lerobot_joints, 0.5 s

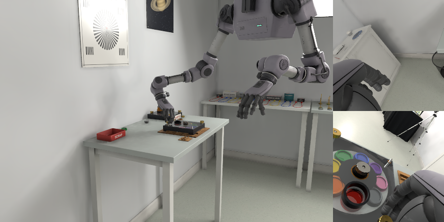R joints 9 22 70 57 -93 -111, 372 -359 62, 1 -1 -100, -20 98 -1, 25, tips 15 27 125, 22 66 125, 5 67 125, -11 40 66, -27 38 60. L joints -30 3 133 1 -66 3, 310 280 215, 0 0 -100, -100 0 0, 96, tips 15 12 123, 26 -105 124, 5 -107 125, -16 -106 122, -40 -102 103. Torso joints 677. Base. Camera 1091 1107 434, -43 -88 -19, -90 44 0
{"right_j1.pos": 9.4, "right_j2.pos": 22.5, "right_j3.pos": 69.8, "right_j4.pos": 56.7, "right_j5.pos": -93.1, "right_j6.pos": -111.3, "right_grip.pos": 26, "right_thumb_x.pos": 15.2, "right_thumb_y.pos": 26.5, "right_thumb_z.pos": 124.6, "right_index_x.pos": 22.2, "right_index_y.pos": 66.5, "right_index_z.pos": 125.5, "right_middle_x.pos": 5.0, "right_middle_y.pos": 66.5, "right_middle_z.pos": 125.4, "right_ring_x.pos": -11.3, "right_ring_y.pos": 40.3, "right_ring_z.pos": 66.2, "right_little_x.pos": -27.1, "right_little_y.pos": 37.9, "right_little_z.pos": 59.7, "left_j1.pos": -29.8, "left_j2.pos": 3.4, "left_j3.pos": 133.1, "left_j4.pos": 1.4, "left_j5.pos": -66.2, "left_j6.pos": 2.5, "left_grip.pos": 100, "left_thumb_x.pos": 15.0, "left_thumb_y.pos": 12.1, "left_thumb_z.pos": 123.0, "left_index_x.pos": 25.9, "left_index_y.pos": -105.4, "left_index_z.pos": 124.4, "left_middle_x.pos": 5.0, "left_middle_y.pos": -106.7, "left_middle_z.pos": 125.0, "left_ring_x.pos": -16.1, "left_ring_y.pos": -106.2, "left_ring_z.pos": 121.7, "left_little_x.pos": -39.7, "left_little_y.pos": -102.0, "left_little_z.pos": 103.2, "t1.pos": 677.2, "forward.pos": 0.0, "left.pos": 0.0, "turn_left.pos": 0.0}

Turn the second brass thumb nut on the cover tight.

{"right_j1.pos": 22.7, "right_j2.pos": 9.9, "right_j3.pos": 50.7, "right_j4.pos": 17.7, "right_j5.pos": -109.9, "right_j6.pos": -166.6, "right_grip.pos": 26, "right_thumb_x.pos": 15.2, "right_thumb_y.pos": 26.4, "right_thumb_z.pos": 124.6, "right_index_x.pos": 21.9, "right_index_y.pos": 66.6, "right_index_z.pos": 125.5, "right_middle_x.pos": 5.0, "right_middle_y.pos": 66.0, "right_middle_z.pos": 125.4, "right_ring_x.pos": -11.3, "right_ring_y.pos": 40.2, "right_ring_z.pos": 66.3, "right_little_x.pos": -27.1, "right_little_y.pos": 37.9, "right_little_z.pos": 59.8, "left_j1.pos": -29.8, "left_j2.pos": 3.3, "left_j3.pos": 133.2, "left_j4.pos": 1.5, "left_j5.pos": -66.3, "left_j6.pos": 2.5, "left_grip.pos": 100, "left_thumb_x.pos": 15.0, "left_thumb_y.pos": 12.0, "left_thumb_z.pos": 123.1, "left_index_x.pos": 25.9, "left_index_y.pos": -105.4, "left_index_z.pos": 124.4, "left_middle_x.pos": 5.0, "left_middle_y.pos": -106.5, "left_middle_z.pos": 125.1, "left_ring_x.pos": -16.1, "left_ring_y.pos": -106.3, "left_ring_z.pos": 121.7, "left_little_x.pos": -39.7, "left_little_y.pos": -102.0, "left_little_z.pos": 103.2, "t1.pos": 677.2, "forward.pos": 0.0, "left.pos": 0.0, "turn_left.pos": 0.0}
